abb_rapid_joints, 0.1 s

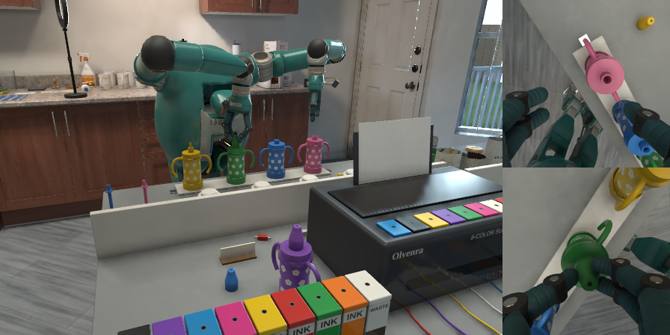R joints 107 43 -80 125 -79 86 80, 298 -49 171, -3 -11 -99, -92 -40 7, 13, tips 0 -16 144, 12 13 146, -12 16 146. L joints 82 88 -54 131 -76 92 16, 342 266 222, 1 0 -100, 67 -74 1, 75, tips 0 47 145, 12 -46 147, -12 -45 147. Torso joints 469. Base. Camera 1288 -659 491, -78 53 -35, 56 83 0
T_ROB_R: MoveAbsJ [107.5,42.9,-80.4,125.3,-79.4,86.1,80.4], vmax, fine, tool0;
T_ROB_R: g_MoveTo 12.9;
T_ROB_R: Set_thumb [0.0,-15.6,144.3];
T_ROB_R: Set_index [11.5,13.1,146.4];
T_ROB_R: Set_middle [-11.5,15.7,146.4];
T_ROB_L: MoveAbsJ [82.3,88.1,-54.4,131.0,-75.5,91.9,16.4], vmax, fine, tool0;
T_ROB_L: g_MoveTo 75.0;
T_ROB_L: Set_thumb [0.0,46.6,145.5];
T_ROB_L: Set_index [11.5,-45.6,146.5];
T_ROB_L: Set_middle [-11.5,-45.4,146.8];
Set_torso [469.3];
Set_base [0.0,0.0,0.0];

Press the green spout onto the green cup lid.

T_ROB_R: MoveAbsJ [107.6,42.8,-80.3,125.3,-79.2,86.2,80.5], vmax, fine, tool0;
T_ROB_R: g_MoveTo 0.4;
T_ROB_R: Set_thumb [0.0,-3.6,140.3];
T_ROB_R: Set_index [11.5,4.1,143.4];
T_ROB_R: Set_middle [-11.5,5.7,143.4];
T_ROB_L: MoveAbsJ [81.2,90.2,-54.2,130.3,-75.4,91.4,14.1], vmax, fine, tool0;
T_ROB_L: g_MoveTo 75.7;
T_ROB_L: Set_thumb [0.0,47.5,145.4];
T_ROB_L: Set_index [11.5,-46.0,146.5];
Set_base [0.0,0.1,0.0];
